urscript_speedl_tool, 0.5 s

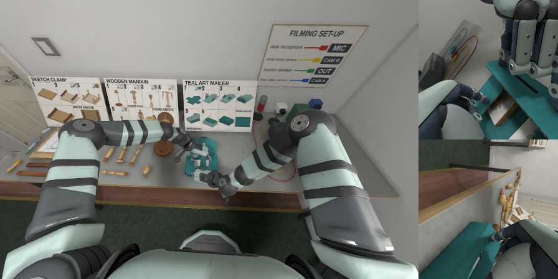R -35 606 292, -2 71 70, -100 -1 -1, 60, tips 12 -11 103, 12 85 105, 5 36 63, -8 34 56. L -35 617 361, 1 100 -1, -100 1 2, 53, tips 13 7 103, 13 -80 106, 5 -37 62, -8 -34 56. Base. Camera 665, 0 78 63, 100 0 0

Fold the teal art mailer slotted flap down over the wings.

speedl(in_tool([-0.007, 0.001, 0.028, 0.00, 0.00, 0.00]), a=5) # right
rq_move(68) # right
set_thumb([0.000, 0.000, 0.000]) # right
set_index([0.002, 0.003, -0.001]) # right
set_middle([0.000, 0.000, 0.000]) # right
set_ring([0.000, 0.000, 0.000]) # right
speedl(in_tool([0.000, 0.000, 0.000, 0.00, 0.00, 0.00]), a=5) # left
rq_move(90) # left
set_thumb([0.006, 0.000, 0.000]) # left
set_index([0.000, 0.000, 0.000]) # left
set_middle([0.000, 0.000, 0.000]) # left
set_ring([0.000, 0.000, 0.000]) # left
set_base([0.000, 0.000, 0.000])
